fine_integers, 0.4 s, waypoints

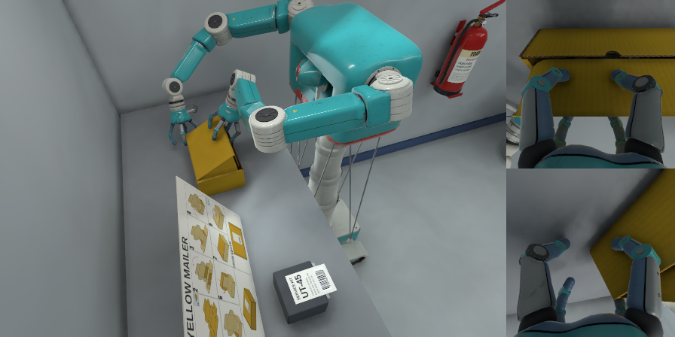R 565 -181 41, 3 48 -88, 11 87 48, 78, tips 0 -46 123, 46 0 123, 0 46 124, -46 0 123. L 435 -62 136, 46 -1 -89, -61 72 -33, 79, tips 0 47 123, 46 0 123, 0 -46 123, -46 0 123. Base. Camera 545 787 891, -16 -64 -75, -95 31 -6
56537,-18077,4131,-1735,-30354,-7820,7850,0,-4630,12339,4634,0,12288,0,4559,12368,-4630,0,12311,43470,-6238,13635,-10036,24954,-2607,7938,0,4659,12328,4649,0,12327,0,-4620,12327,-4591,0,12333,0,0,0

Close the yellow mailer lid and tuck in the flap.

56558,-18077,4124,-1723,-30361,-7823,7953,0,-4645,12339,4644,0,12281,0,4609,12317,-4661,0,12312,41738,-6161,12475,-10534,25968,-2053,7486,0,4489,12326,4277,0,12307,0,-4424,12389,-4386,0,12334,1,0,0
